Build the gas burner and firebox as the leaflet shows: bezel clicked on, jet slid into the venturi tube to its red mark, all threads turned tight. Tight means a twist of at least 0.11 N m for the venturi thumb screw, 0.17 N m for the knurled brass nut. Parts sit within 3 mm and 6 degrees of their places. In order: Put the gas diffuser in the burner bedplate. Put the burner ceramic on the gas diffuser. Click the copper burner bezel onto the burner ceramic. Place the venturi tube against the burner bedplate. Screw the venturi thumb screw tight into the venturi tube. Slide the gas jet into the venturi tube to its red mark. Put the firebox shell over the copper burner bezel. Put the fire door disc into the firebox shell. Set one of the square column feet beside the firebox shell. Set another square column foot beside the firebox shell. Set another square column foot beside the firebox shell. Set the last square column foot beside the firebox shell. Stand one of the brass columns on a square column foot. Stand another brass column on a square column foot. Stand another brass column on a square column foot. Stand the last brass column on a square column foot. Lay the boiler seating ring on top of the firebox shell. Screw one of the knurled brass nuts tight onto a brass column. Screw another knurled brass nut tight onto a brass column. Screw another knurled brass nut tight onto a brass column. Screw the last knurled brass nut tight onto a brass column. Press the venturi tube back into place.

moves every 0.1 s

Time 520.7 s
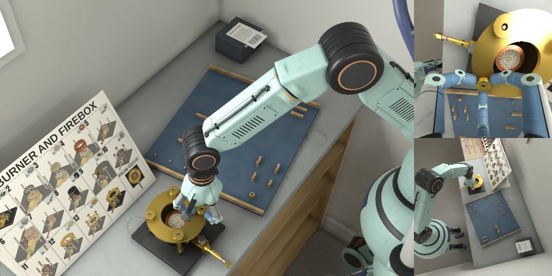C551 R497780419501600500431501572028t500478632i519511633m481511632e564665430

R500500500500441500500
R500500500500441500500
R500500500500441500500
R500500500500442500500
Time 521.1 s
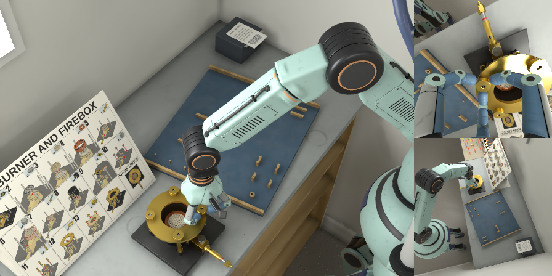C551 R497780419501600499400501491028t500478632i519511633m481511632e564665430

R500500500500442500500
R500500500500442500500
R500500500500442500500
R500500500500441500500
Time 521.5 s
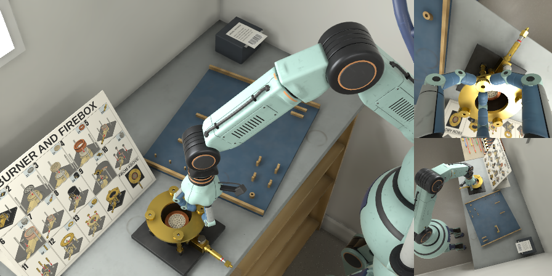C551 R497780419501600499444500417028t500478632i519511633m481511632e564665430

R500500500500441500500
R500500500500442500500
R500500500500442500500
R500500500500442501500
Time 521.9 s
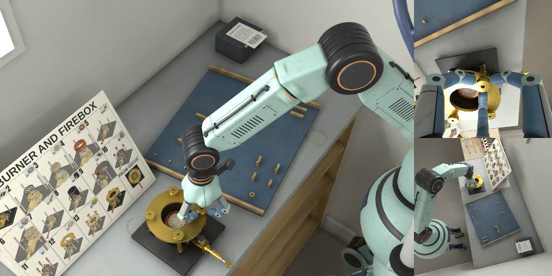C551 R497780419501600499530499405028t500478632i519511633m481511632e564665430

R500500500500442501500
R500500500500442500500
R500500500500442500500
R500500500500445500500t500505500i496497500m504498500
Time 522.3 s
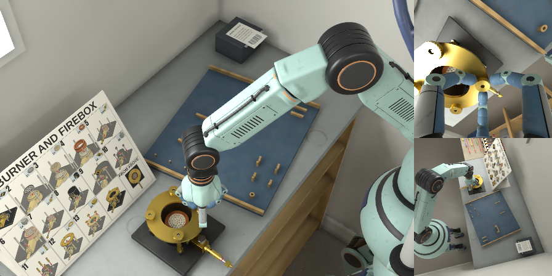C551 R497780419501600499589499454028t500478632i519511633m481511632e564665430

R500500500500467500500
R500500500500489500500i496497500m504498500
Rt500500499i499500499m501500499
Rt500502498i497498497m504498497
Rt500504497i494496495m506496495
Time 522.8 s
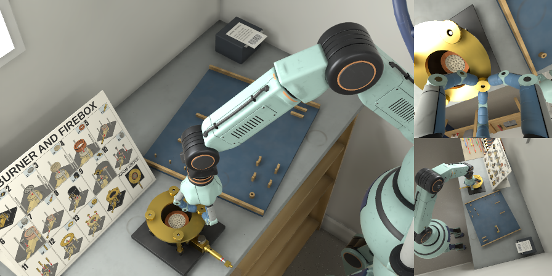C551 R496780419501600499600499493021t500481632i516509632m484509632e564665430

R500500500500504500500t500505497i493496495m507496495
R500499500500525500500t500506497i493496496m507496496
R500499500500547500500
R500499500500556500500i492496496m507496496
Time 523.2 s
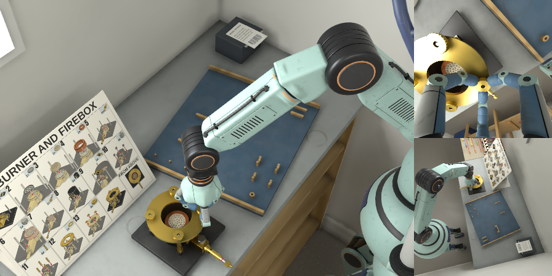C551 R496781419501600499590499457019t500482631i515508632m485509631e564665430

R501499500500558500500
R501499500500558500500
R501499500500559500500
R500500500500558500500
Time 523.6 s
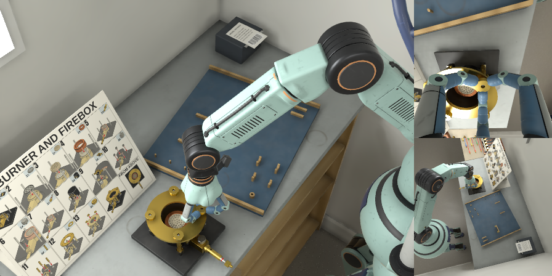C551 R496780419501600499523499403019t500482632i515508632m484509632e564665430

R500500500500558499500
R501499500500559499500
R501500500500559500500
R500500500500558500500
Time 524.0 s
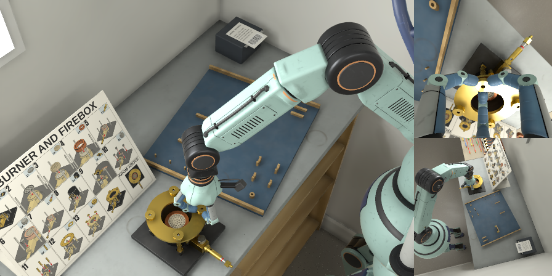C551 R496781419501600499439500421019t500482632i515508632m485509632e564665430

R500499500500558500500
R500499500500558500500
R500500500500557500500
R500500500500558500500
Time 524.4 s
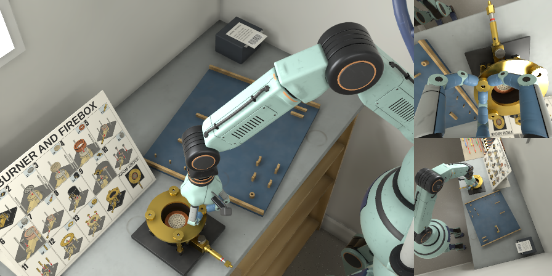C551 R496781419501600499401501487019t500482632i515508632m485509632e564665430

R501499500500558500500
R500500500500558500500
R500500500500558500500
R500499500500558500500
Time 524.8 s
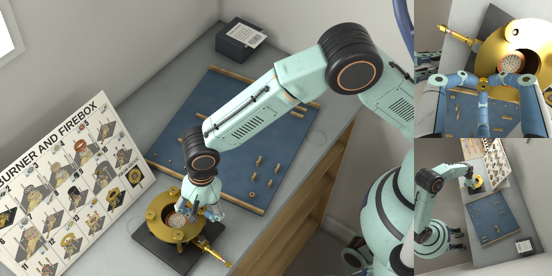C551 R496781419501600500427501568019t500482632i515508632m485509632e564665430

R500500500500559500500
R500500500500559500500
R500500500500559500500
R500500500500558500500
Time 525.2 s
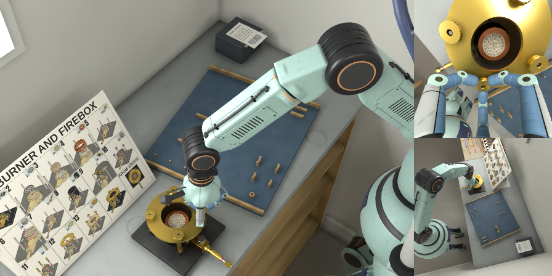C551 R496781419501600500518500598019t500482632i515508632m485509632e564665430

R500500500500559500500
R500500500500558500500
R501500500500554500500
R501500500500533500500
